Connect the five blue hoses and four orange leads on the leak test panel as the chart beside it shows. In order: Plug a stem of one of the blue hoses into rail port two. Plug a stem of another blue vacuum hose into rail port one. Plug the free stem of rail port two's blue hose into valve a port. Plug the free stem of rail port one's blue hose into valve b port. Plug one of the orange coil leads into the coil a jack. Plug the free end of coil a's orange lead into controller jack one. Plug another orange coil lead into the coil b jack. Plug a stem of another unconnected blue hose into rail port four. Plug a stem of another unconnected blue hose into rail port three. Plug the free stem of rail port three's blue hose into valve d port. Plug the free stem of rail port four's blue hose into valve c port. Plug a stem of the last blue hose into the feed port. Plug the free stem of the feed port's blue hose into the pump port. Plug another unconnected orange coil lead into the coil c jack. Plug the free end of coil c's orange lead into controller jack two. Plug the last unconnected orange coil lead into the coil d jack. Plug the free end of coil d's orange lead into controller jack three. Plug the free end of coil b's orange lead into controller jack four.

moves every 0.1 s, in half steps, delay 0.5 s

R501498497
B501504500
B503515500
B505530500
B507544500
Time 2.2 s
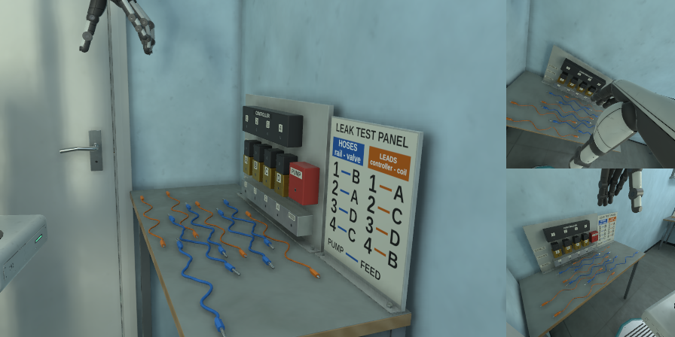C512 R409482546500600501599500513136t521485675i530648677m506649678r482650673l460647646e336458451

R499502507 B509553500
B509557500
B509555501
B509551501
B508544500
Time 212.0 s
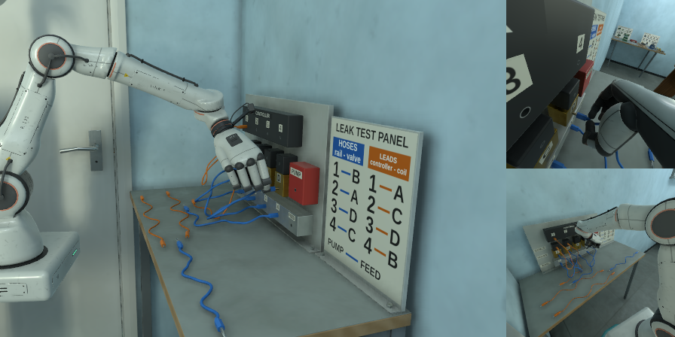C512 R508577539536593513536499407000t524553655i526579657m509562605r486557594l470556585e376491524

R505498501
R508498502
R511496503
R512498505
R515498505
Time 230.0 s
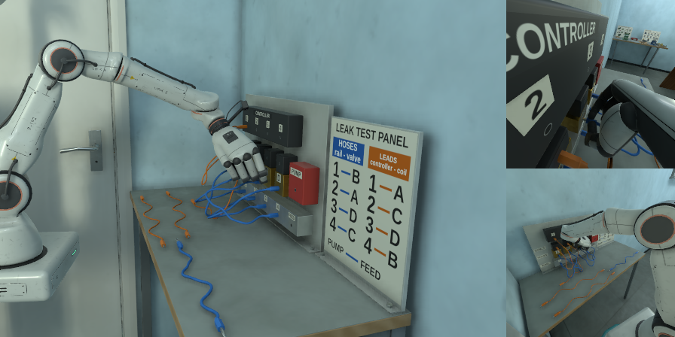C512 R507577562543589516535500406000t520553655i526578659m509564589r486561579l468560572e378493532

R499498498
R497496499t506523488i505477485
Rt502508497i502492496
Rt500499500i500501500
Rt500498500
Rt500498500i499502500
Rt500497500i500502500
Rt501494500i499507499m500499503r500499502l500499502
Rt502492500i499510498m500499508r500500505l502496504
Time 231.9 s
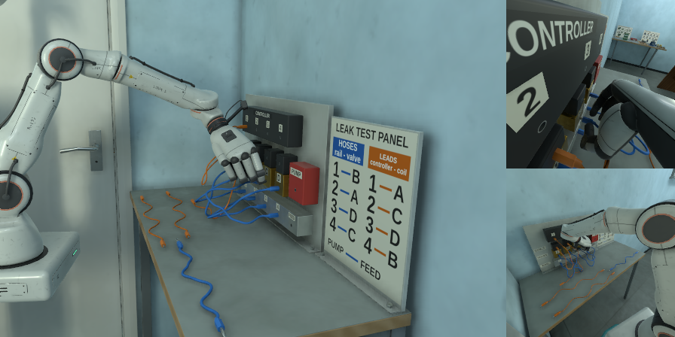C512 R502576560538591514536500407007t524546655i525588657m509561603r486558591l469556581e376492531

Rl501499501
Rl501499501
Rt500505500i501494500
hold
Ri501494499
Rt500503500i500494500
Rt500503500i500494500
Rt500503500i500495500
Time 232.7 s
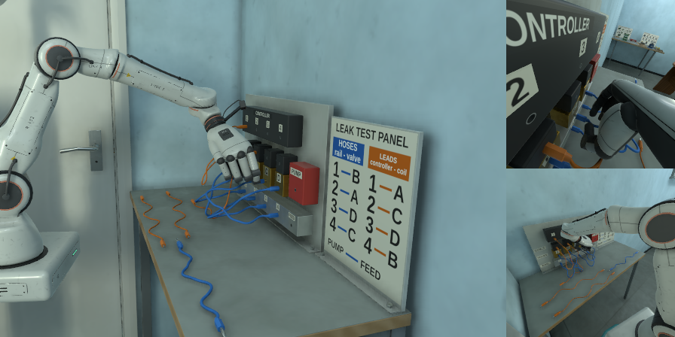C512 R501577560536592513536500407007t524546655i525587657m509562605r486557594l470555584e376492531

Rt500504500i501494499
Rt500505500i501494499
Rt500505499i500499499
Rt501509495i502490494m500500499r500501498l500500499
Rt503519489i504481488m500500496r500500496l501500496
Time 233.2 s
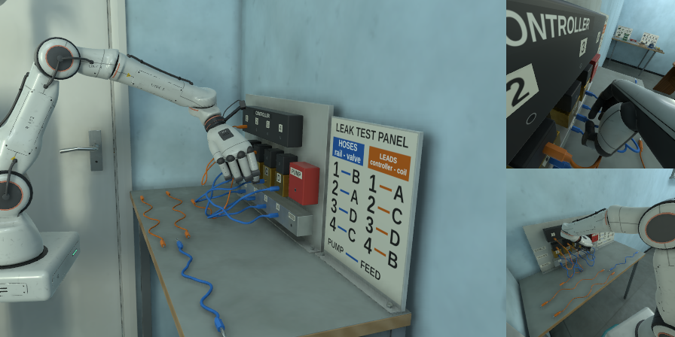C512 R501577560536592513536500407000t524552655i526578658m509562605r486557594l470555585e376492531

Rt504526484i506474482m500499495r500500496
R502498499m500500495r500500496l501501496
R503498501m500500495r500500496l501501496
R506498503m500500496r500500496
R511498503m500500496r500501496l500501497
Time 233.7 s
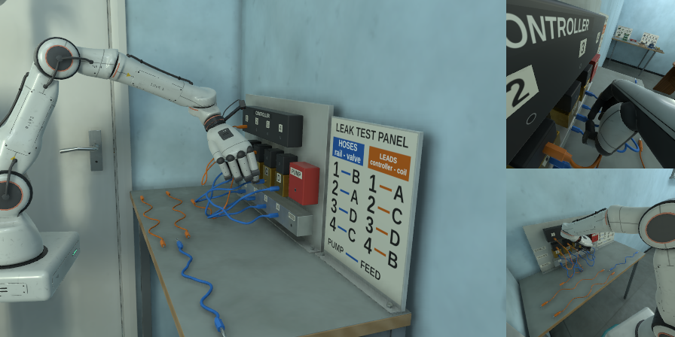C512 R501576560536592513536500407000t524554656i526577658m509562605r486557593l470555584e376492531

R511498503m500500496r500501496l500501497
R515498505m500500496r500501496l500501497
R517498506502498496500m500500496r499501496l500501497
R517498506503498494500m500501497
R515498505502498492500m500501497r499502498l500501498
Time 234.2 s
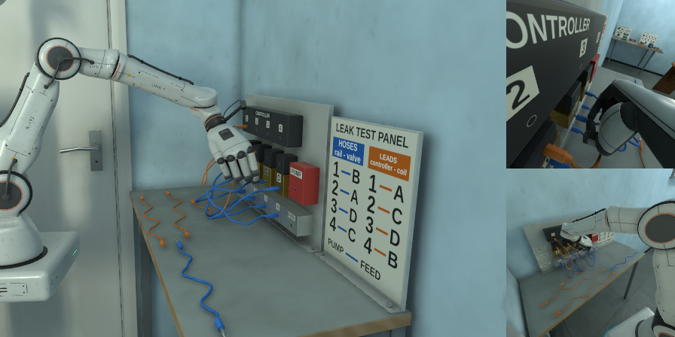C512 R501577560535593513535500406000t523555655i526576658m509562597r486557586l470556577e377492531

R517498506m500502498l500501499
R517498506501496495500r500502499
Rr500502499
hold
hold
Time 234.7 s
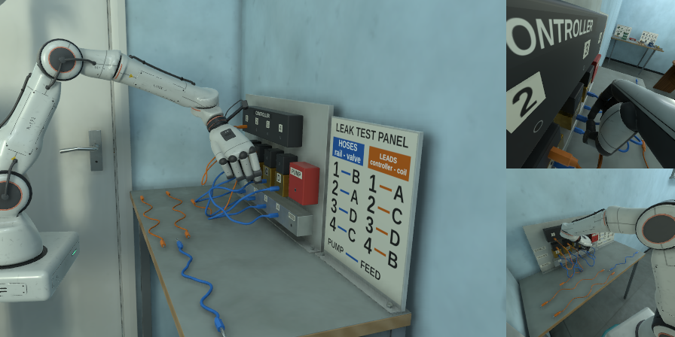C512 R503576560538591514535500406000t523556654i526576658m509562591r486558581l469558573e377492531

R506498503
R497498499
R495498499
hold
hold
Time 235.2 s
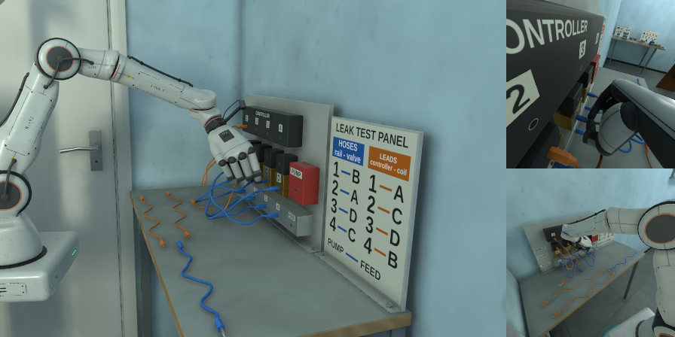C512 R503576560540590515535500406000t524556654i526576658m509564589r486561580l469559572e376492531

R499498498
hold
R500498500t503516491i504483488m500500503r500499502l501499502
Rt502500498i501500495m500499506r500499506l501498504
R499498498500498500500t501489500i499512498m499498513r500495510l501497510
R499498498t500487500i498514498m499499507r500497511l501498506
Rt500488501r500499507l500499503
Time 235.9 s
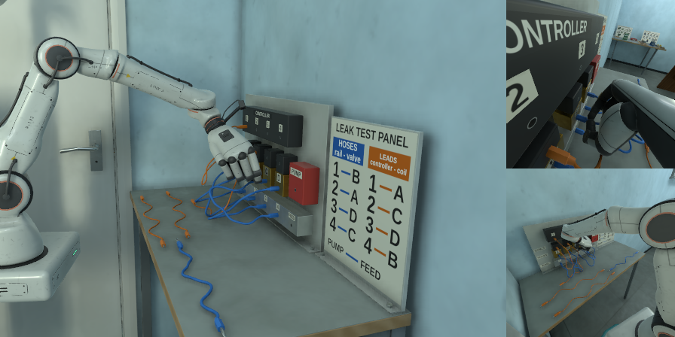C512 R503576560540590515535500406000t524556654i526576658m509564589r486561579l469559572e376491530

Rt500496501i499504501m500500503r500500503l500500502
Rm500500503r500500502
Rt500501500m500500503r500500501l501500503
Rm500500503
Rm500500503l501500502
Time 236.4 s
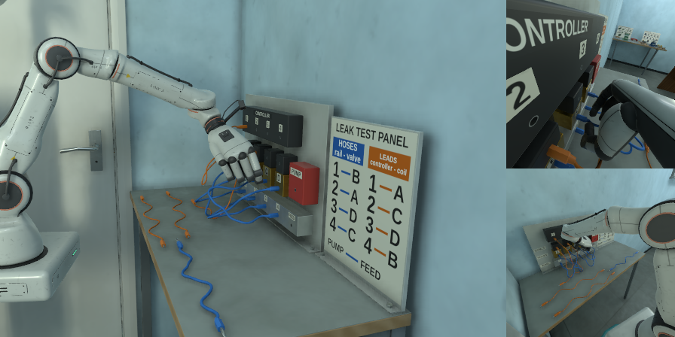C512 R503576561540590515536500407012t524543654i525590656m509562599r486557592l470556581e375491531

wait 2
R487480494m500500501
R472464488
R454452480
R440452472501498502500t500502500i500498500
R434460457499484503500t500504499i501495498m500500499r500501499l500500499
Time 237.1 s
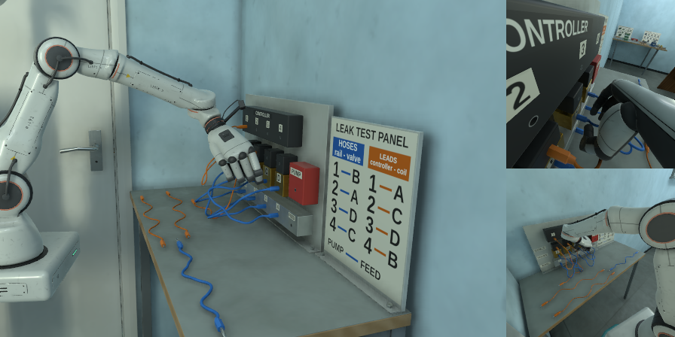C512 R503576561540590515536500407012t524543655i524591657m509562605r486557594l470556585e375491530

R436474444498470504500t500501500i500498499m500501500r500501500l500499500
R442486439499460505500t500504499i501495498m500501499r500500499l500500499
R450492436499454505500t500499501i500501501m500500501r500500501l500500501
R457500437497452506500m500500501
R465502442496454505500
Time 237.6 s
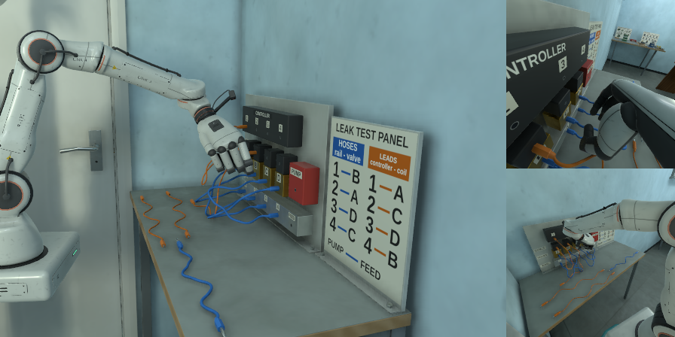C512 R494568557540590516537500407012t525543655i524591657m509561605r486557594l470556585e366487525

R470504448496458505500t500499500
R474504455495464503500
R477506460497466502500
R479506463497468502500
R482506464497470502500
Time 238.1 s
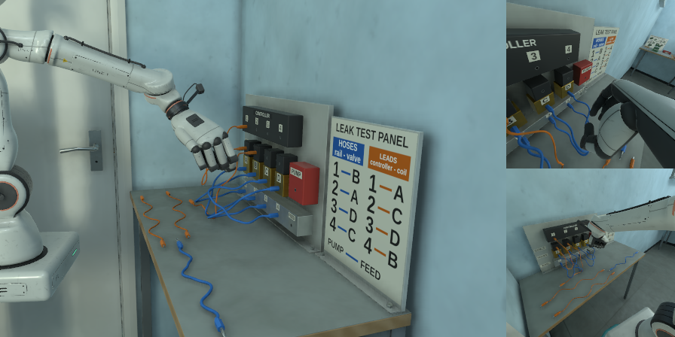C512 R478565541526592528572500431009t524545655i525589657m509562605r486557594l469556585e337485510

R480508465497470502500
R480510465497468502500
R481512467497468502500
R481514467497466502500
R478514466496464500500
